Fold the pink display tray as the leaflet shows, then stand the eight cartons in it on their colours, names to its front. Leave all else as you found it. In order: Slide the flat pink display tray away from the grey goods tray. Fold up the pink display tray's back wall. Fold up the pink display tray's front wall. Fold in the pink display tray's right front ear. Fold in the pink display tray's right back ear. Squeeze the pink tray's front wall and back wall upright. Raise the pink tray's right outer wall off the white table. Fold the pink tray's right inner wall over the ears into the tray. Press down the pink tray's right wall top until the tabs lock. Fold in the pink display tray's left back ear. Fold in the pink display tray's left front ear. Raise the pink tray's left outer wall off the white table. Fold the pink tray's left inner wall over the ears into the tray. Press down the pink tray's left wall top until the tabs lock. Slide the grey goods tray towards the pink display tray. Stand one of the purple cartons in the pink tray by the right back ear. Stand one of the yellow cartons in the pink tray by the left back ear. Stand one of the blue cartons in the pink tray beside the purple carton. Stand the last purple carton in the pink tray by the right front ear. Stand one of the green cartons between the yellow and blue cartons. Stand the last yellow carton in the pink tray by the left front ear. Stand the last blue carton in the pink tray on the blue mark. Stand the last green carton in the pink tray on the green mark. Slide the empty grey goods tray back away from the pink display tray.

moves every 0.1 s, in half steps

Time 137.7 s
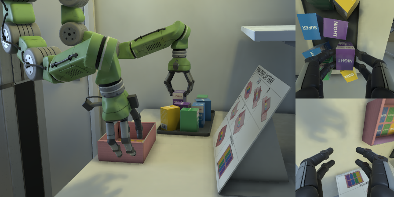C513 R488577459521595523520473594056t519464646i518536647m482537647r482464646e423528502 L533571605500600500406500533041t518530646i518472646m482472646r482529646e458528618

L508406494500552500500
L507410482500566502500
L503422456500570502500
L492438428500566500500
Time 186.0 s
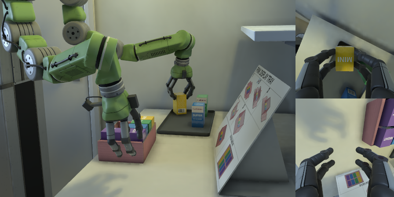C513 R488577460521595523520473594056t519464646i518536647m482537647r482464646e423529502 L535580627495597526598500520041t518528646i518471646m482472646r482529646e461528620

L487468480500492500500
L479474463500486500500
L466474437500478500500
L455470415500474500500
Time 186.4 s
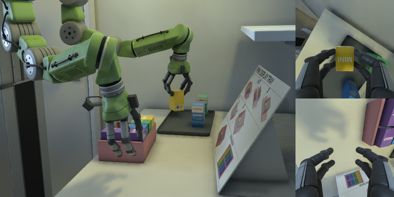C513 R488577460521595523520473594056t519464646i518536647m482537647r482464646e423529502 L529574616492597525595499532041t518528646i518471646m482472646r482529646e460524618

L449468404500474500500
L447468398498472502500
L447468396498470502500
L447468396500470502500
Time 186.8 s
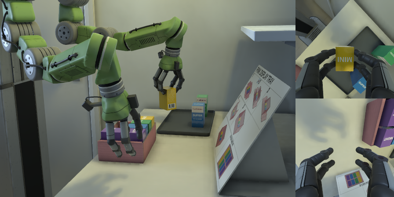C513 R488577459521595523520473594056t519464646i518536647m482537647r482464646e423529502 L518567594488597523586499551041t518528646i518471646m482472646r482529646e456516611

L447468396498470502500
L447468396498466502500
Re502502500 L447468396498456500500e501460464
Re502504498 L445470396498448500500e501476464
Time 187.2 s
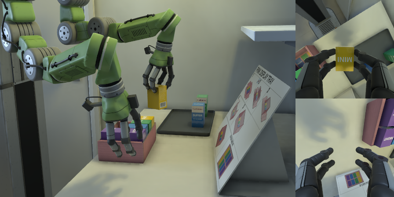C513 R488577459521595523520473594056t519464646i518536647m482537647r482464646e423529502 L507561571482597518568499573041t518528646i518471646m482472646r482529646e454505604

L435476402498448502500e495490468
L427482406498452502500e485496472
L421488408498456500500e479498475
L421490410498460500500e479502475
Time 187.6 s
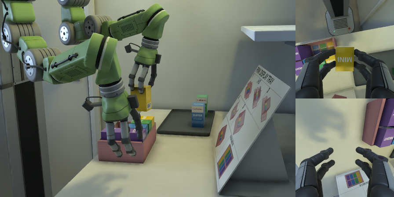C513 R488577459521595523520473594056t519464646i518536647m482537647r482464646e423529502 L491557550477597511539499592041t518528646i518471646m482472646r482529646e451504598

L427492420498466502500
L438496434498472502500
L456502453498478500500
L473506473498486500500
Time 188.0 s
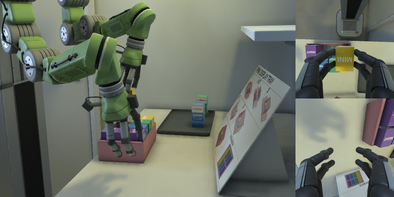C513 R488577459521595523520473594056t519464646i518536647m482537647r482464646e423530502 L480557537475597506521499598041t518528646i518471646m482472646r482529646e447504594

L486504488498492502500
hold
L498498502
hold
hold
